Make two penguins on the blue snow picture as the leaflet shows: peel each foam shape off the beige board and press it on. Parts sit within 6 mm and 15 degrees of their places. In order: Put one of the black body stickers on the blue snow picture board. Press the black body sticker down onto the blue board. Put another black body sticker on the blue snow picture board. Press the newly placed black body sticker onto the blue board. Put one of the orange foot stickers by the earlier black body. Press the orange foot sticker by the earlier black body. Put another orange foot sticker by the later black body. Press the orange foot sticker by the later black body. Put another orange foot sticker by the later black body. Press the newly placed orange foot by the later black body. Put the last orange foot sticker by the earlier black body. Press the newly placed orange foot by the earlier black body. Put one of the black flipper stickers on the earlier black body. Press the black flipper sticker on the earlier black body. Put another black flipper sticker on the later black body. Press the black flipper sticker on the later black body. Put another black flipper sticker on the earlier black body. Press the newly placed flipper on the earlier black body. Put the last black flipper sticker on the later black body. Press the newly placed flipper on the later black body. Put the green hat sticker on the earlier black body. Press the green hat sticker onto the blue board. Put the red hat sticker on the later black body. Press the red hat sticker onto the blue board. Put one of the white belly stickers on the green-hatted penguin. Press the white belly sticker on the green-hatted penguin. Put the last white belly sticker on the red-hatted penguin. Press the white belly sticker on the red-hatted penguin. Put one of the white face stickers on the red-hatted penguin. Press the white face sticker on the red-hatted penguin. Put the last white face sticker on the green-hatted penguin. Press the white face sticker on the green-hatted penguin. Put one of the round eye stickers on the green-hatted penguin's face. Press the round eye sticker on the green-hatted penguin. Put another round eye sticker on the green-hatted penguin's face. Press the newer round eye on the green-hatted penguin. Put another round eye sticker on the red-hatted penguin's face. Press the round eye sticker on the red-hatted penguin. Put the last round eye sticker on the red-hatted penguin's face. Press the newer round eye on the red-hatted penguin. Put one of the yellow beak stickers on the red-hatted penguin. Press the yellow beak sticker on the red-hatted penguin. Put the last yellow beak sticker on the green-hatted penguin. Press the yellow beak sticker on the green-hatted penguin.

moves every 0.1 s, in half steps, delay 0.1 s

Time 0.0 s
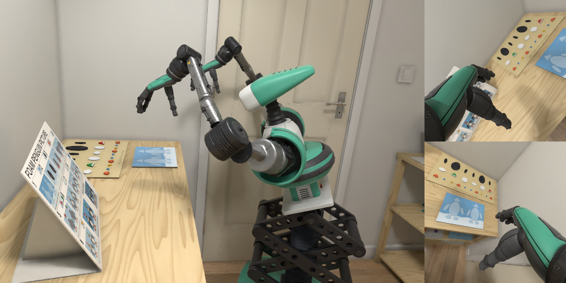C517 R496560641499600500403499523096t515488623i521606624m504606625r487607622l472604602e560558695 L458568550501600500597499477096t515512623i521394624m504394625r487393622l472396602e514569482

hold
B502500505
B507500517
R498500499 L498500499 B514500532
B520501547
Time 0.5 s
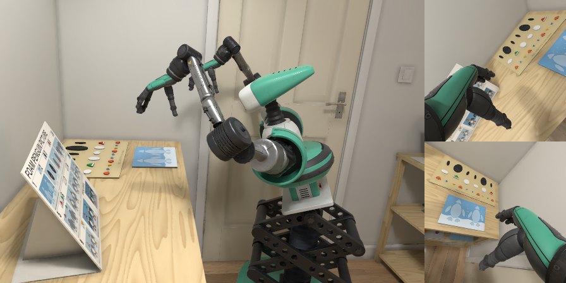C517 R493559638499600500402499520096t515488623i521606624m504606625r487607622l472604602e557558694 L458568545501600500598499480096t515512623i521394624m504394625r487393622l472396602e515569481

B525502559
B528502566
B529502569
B528502568
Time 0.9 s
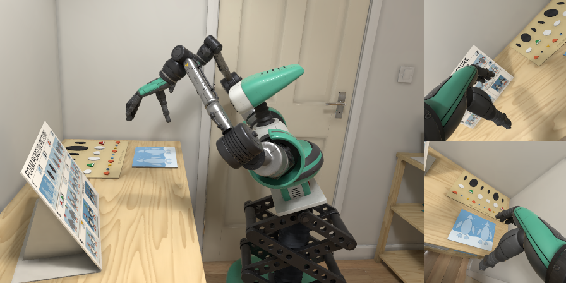C517 R472560618500600500400500502096t515488623i521606624m504606625r487607622l472604602e528558686 L454568521501600500600499498096t515512623i521394624m504394625r487393622l472396602e522569469

B525502563
B521501553
B516501539
B510500522
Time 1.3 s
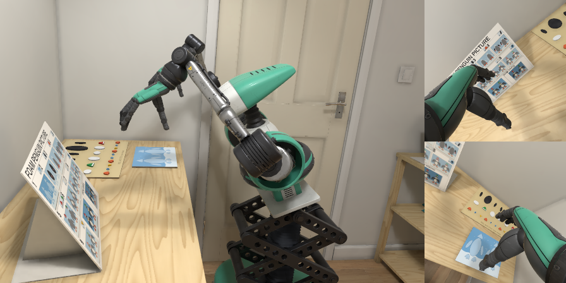C517 R457560596500600501401500485096t515488623i521606624m504606625r487607622l472604602e499558672 L456568498501600500599499515096t515512623i521394624m504394625r487393622l472396602e533569458

B505498511
B507491516
B515482531
B523473546
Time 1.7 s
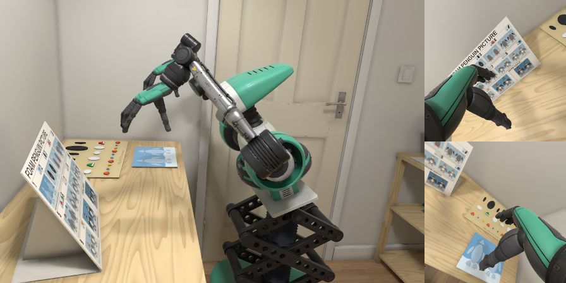C517 R454559591499600500402499480096t515488623i521606624m504606625r487607622l472604602e490558668 L458568493500600500598500520096t515512623i521394624m504394625r487393622l472396602e536569456

B528468556
B530465562
B530465561
B527469555
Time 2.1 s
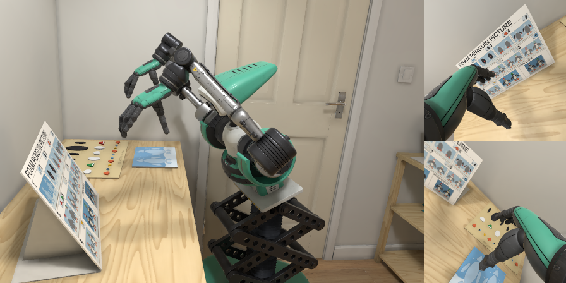C517 R437560582500600500407500464096t515488623i521606624m504606625r487607622l472604602e463558663 L458568485501600500593499537096t515512623i521394624m504394625r487393622l472396602e542569461

B521476544
B513484528
hold
hold
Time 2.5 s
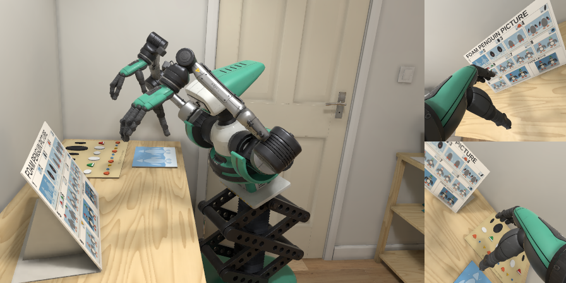C517 R428560573500600500411500453096t515488623i521606624m504606625r487607622l472604602e442558656 L459569479501600500589499547096t515512623i521394624m504394625r487393622l472396602e547569466

hold
hold
hold
hold
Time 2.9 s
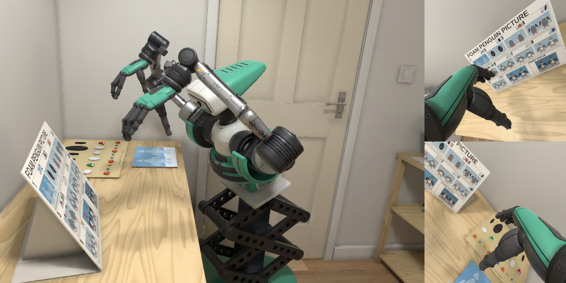C517 R429560573499600500411500453096t515488623i521606624m504606625r487607622l472604602e442558656 L460568480501600500589499547096t515512623i521394624m504394625r487393622l472396602e547569466

Ri499500500m500490500r500497501
Ri497500500m500466493r500476499l501488505
Ri495500500m501446471r501442481l504457504
Ri495500500m502452457r502441455l507438480
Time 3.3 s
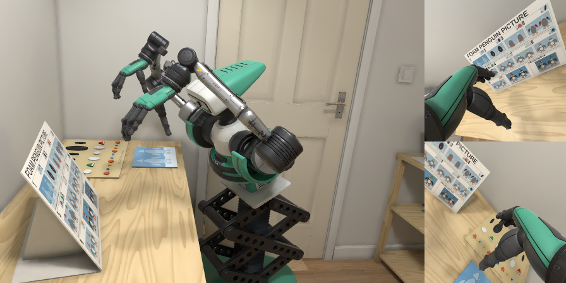C517 R429560573499600500411499454090t515488623i519606624m504581621r487589622l473596606e442558656 L460568480501600500589499546096t515512623i521394624m504394625r487393622l472396602e547569466

Rm501475463r502464451l505452456
Rr501490469l502480458
R502498501m501498493l501498479
Rm501500495l500501493
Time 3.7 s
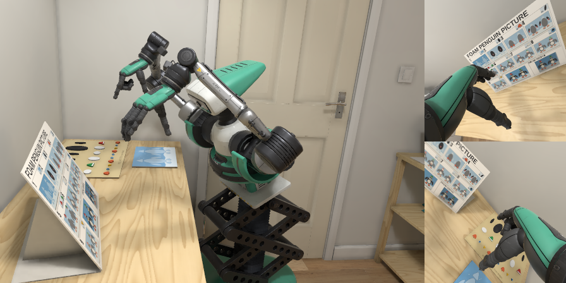C517 R429560573499600500411499454072t515488623i515605624m506544578r489539571l478538563e442558656 L460568480501600500589499546096t515512623i521394624m504394625r487393622l472396602e547569466

Rr501500498l500501497
Rt500502501i500494502r501501496l500501497 L502498501
Rt500507502i500487502 L521500502
Rt500512501i500484498r500501498 L543502505
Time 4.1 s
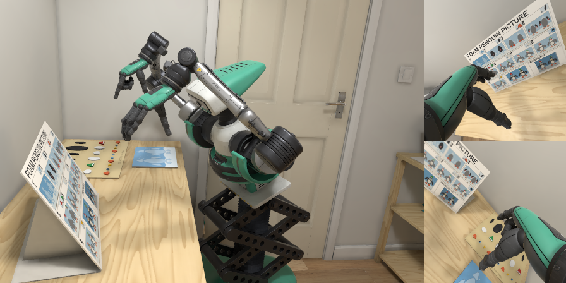C517 R429560574499600500411499454069t515489623i515602625m507544575r490540567l478539560e442558656 L461568480501600500589499546096t515512623i521394624m504394625r487393622l472396602e547569466

Rt500513501i500489496 L569504506
Ri500491488 L589506508
Ri500493489 L599506507500500500500
Rt500501497 L601508508
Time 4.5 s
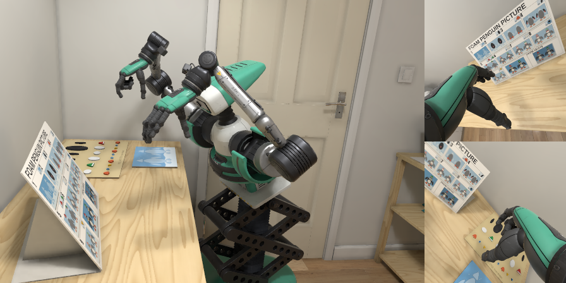C517 R429560573499600500411499454045t515504626i515583617m507544575r490540566l478539559e442558656 L476569481500600500589500546096t515512623i521394624m504394625r487393622l472396602e556573464

Rt500505492i500497493 L601508508
Rt500510485 L601508508
Rt501513492i500496500m500499499r500500499 L601506508
Rt499498501i500500499r499500500 L600506510
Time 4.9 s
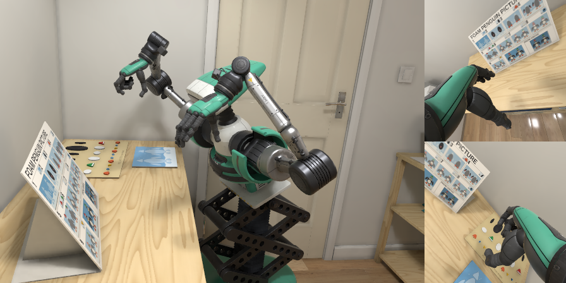C517 R429560574499600500411500454034t516512614i516579608m507544575r490540566l478539559e442558656 L497571483500600500589500547096t515512623i521394624m504394625r487393622l472396602e570582465

Rt500499498i500500499 L581506509500502500500
Rt499502497i500498500 L557504505
Rt500514495i501490499m500500498r500500497l501500498 L538504501
Rt500502496i500501500m500500501r501500500l501500500 L519502501
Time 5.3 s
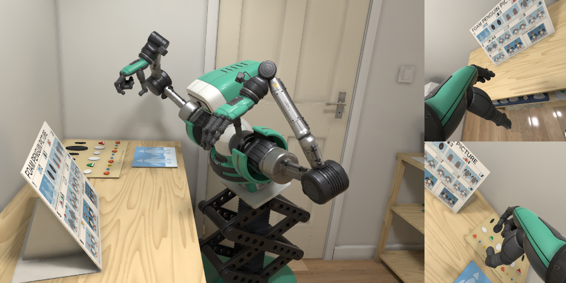C517 R429559574499600500411499454030t515515612i516577609m507543574r489540566l478539559e442558656 L513572484499600500589501546096t515512623i521394624m504394625r487393622l472396602e580589467

Rt501505495i501497498m500500499r501500499l501500499 L506500502
Rt500494497i499506500m500500501r500500501l500500501
hold
hold
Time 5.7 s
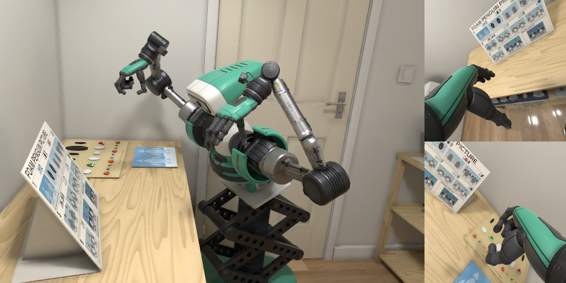C517 R429560574499600500411499454026t516518608i516576608m507543573r490540565l479539559e442558656 L514573484500600500589500546096t515512623i521394624m504394625r487393622l472396602e581590467

hold
R501500498
R502502497498500496500
R505506493496500492500
R510512490495500487500
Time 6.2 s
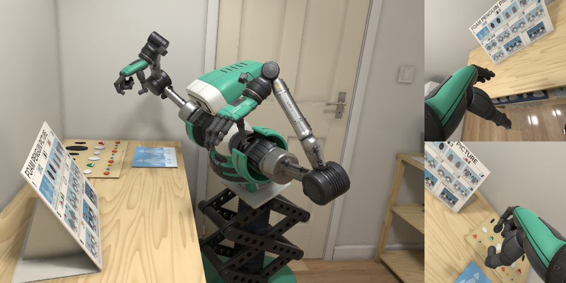C517 R430560573500600500411500454031t515515608i516578608m507543574r490540566l479539559e442558656 L514573484500600500589500546096t515512623i521394624m504394625r487393622l472396602e581590467

R514516483491502482500e499504502
R519518479488502475500e499504504
R523520477487504469500e496506502
R528522473485506461500e493510500
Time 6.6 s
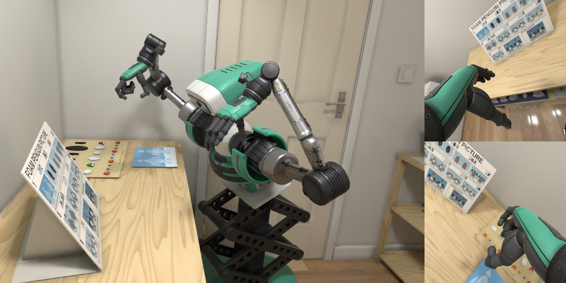C517 R433563569514599493412509454031t515515608i516578608m507543574r490540566l479539559e441559656 L514573484500600500589500546096t515512623i521394624m504394625r487393622l472396602e581590467

R533522469483508454500e493512503
R537520467482510449500e495512504
R541514465482514442500e494514505
R542508463483518433500e491518503
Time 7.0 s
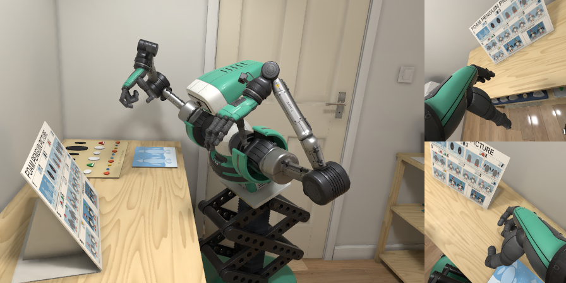C517 R441567562543588480416532456031t515515608i516578608m507543574r490540566l479539559e440562657 L514573484500600500589500546096t515512623i521394624m504394625r487393622l472396602e581590467

R542496463483522425500e491518503
R538488463485526419500e492518504
R530476463488530412500e491522506
R519466462492534402500e491524506
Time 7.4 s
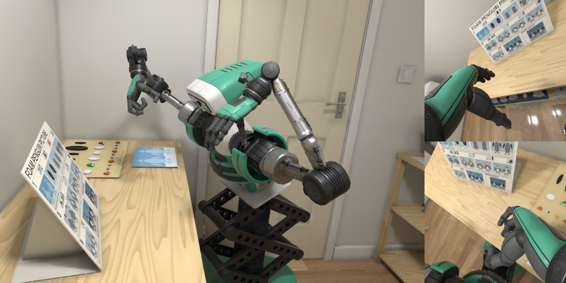C517 R452565552579545459440571463031t515515608i516578608m507543574r490540566l479539559e438566658 L514573484500600500589500546096t515512623i521394624m504394625r487393622l472396602e581590467

R504458462496536396500e491524506
R484452463502538390500e491524503
R463448465507538384500e493524507
R439454468512538375500e493526510
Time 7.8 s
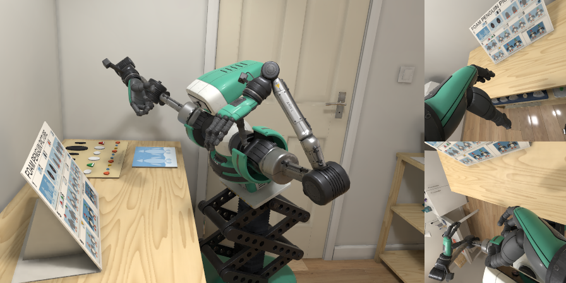C517 R451554543575482437499596471031t515515608i516578608m507543574r490540566l479539559e436571659 L514573484500600500589500546096t515512623i521394624m504394625r487393622l472396602e581590467

R414462470516538370500e493528510
R392476474517536364500e493530510
R371498480521532359500e494528508
R356520487520530357500e494530508
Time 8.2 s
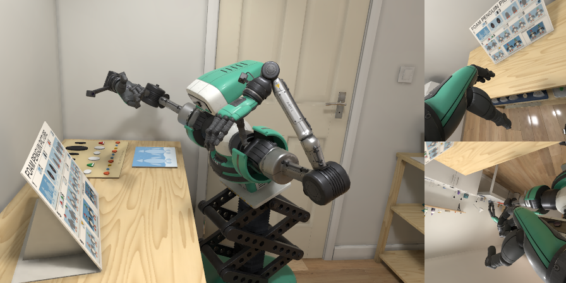C517 R434545537524446420566570472031t515515608i516578608m507543574r490540566l479539559e435575660 L514573484500600500589500546096t515512623i521394624m504394625r487393622l472396602e581590467

R349548494518528353500e494534513
R347574505516524349500e497530515
R353600513514522348500e498528511
R363624520512522348500e498530511
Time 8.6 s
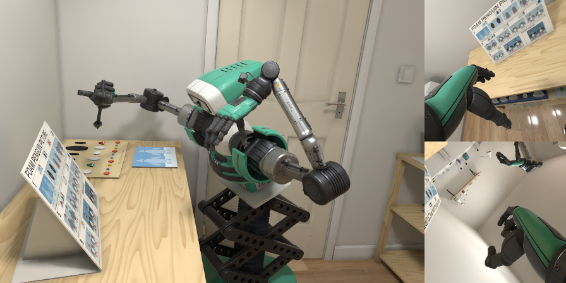C517 R395558535452479415586470459031t515515608i516578608m507543574r490540566l479539559e434582662 L514573484500600500589500546096t515512623i521394624m504394625r487393622l472396602e581590467

R379632524509526351500e499524509
R405622522512532365500e499512504
R439588514519532397500e498500496
R476544503527526431500e498488492
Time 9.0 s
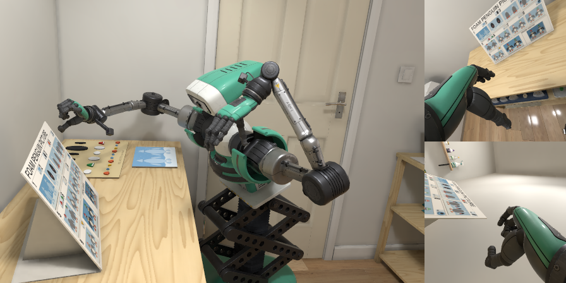C517 R373584540445537425522419445031t515515608i516578608m507543574r490540566l479539559e434585663 L514573484500600500589500546096t515512623i521394624m504394625r487393622l472396602e581590467

R499512497534518458500e497480486
R517498497537510470500e496474481
R530498501539504475500e500474483
R538496509539502478500e502474487
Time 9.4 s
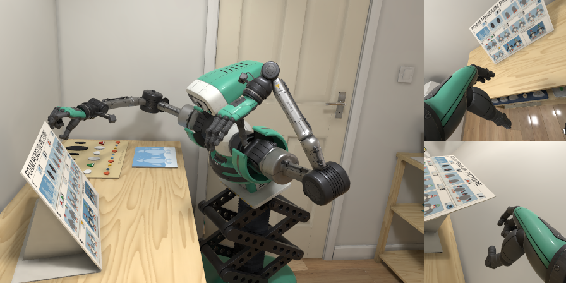C517 R373591540458574447481436425031t515515608i516578608m507543574r490540566l479539559e433580659 L514573484500600500589500546096t515512623i521394624m504394625r487393622l472396602e581590467

R536504522541500479500e501482488
R528512536540496481500
R517520550540490481500
R509526562538486483500
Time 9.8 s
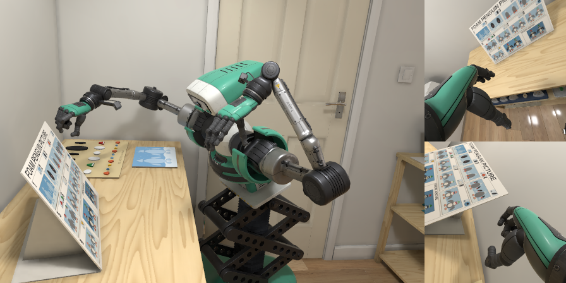C517 R379593545469589468475459412031t515515608i516578608m507543574r490540566l479539559e433577658 L514573484500600500589500546096t515512623i521394624m504394625r487393622l472396602e581590467

R503530570535482485500
R501532573530478484500
R501528573525476485500
R503524567520474485500
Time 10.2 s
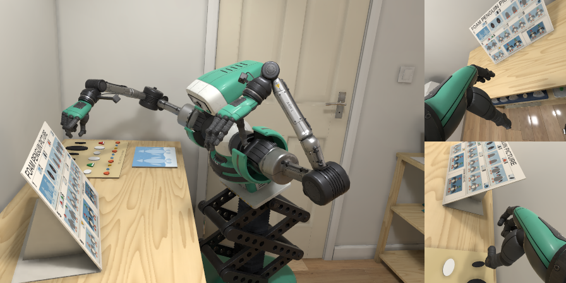C517 R381600560483598488483486402031t515515608i516578608m507543574r490540566l479539559e434578659 L514573484500600500589500546096t515512623i521394624m504394625r487393622l472396602e581590467

R504520561515474486500
R506514555511476488500
R506512548508478488500
R507508536506482492500
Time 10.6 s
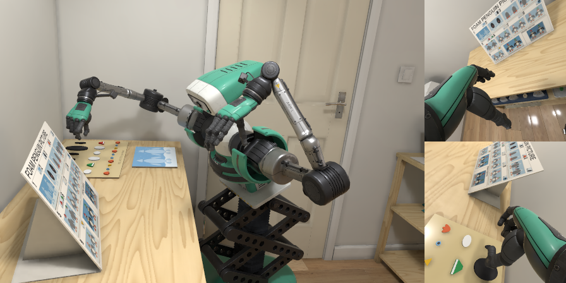C517 R383605575495600498503498400031t515515608i516578608m507543574r490540566l479539559e434581661 L514573484500600500589500546096t515512623i521394624m504394625r487393622l472396602e581590467

R505504528503486492500
R504502522502488494500
R504502515502492497500
R503500507501496498500
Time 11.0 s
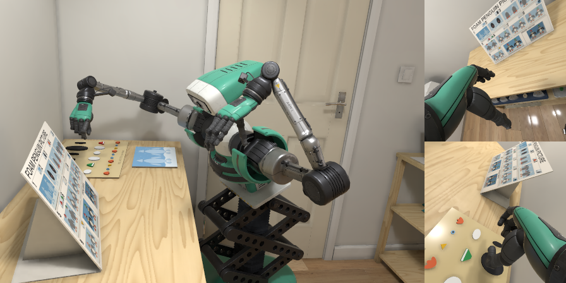C517 R384606581499600500513500401031t515515608i516578608m507543574r490540566l479539559e434582661 L514573484500600500589500546096t515512623i521394624m504394625r487393622l472396602e581590467

hold
hold
hold
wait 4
R492490519t500499501i500502502
